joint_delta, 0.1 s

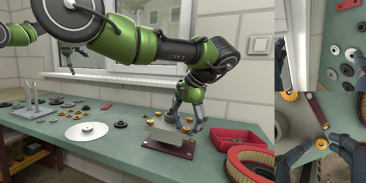R joints 45 -6 92 38 -101 71, 350 -398 105, 0 0 -100, -40 -92 0, 32, tips 0 -25 145, 12 24 146, -12 24 147. L joints 5 2 112 -1 -111 -6, 563 260 288, 69 1 -72, -72 1 -69, 126, tips 0 75 145, 12 -74 147, -12 -74 147. Torso joints 823. Base. Camera -121 -441 315, 89 41 -21, 42 -91 2

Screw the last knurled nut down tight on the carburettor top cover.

R500499501500499501495t500504500i500496500m500495500 B500500500
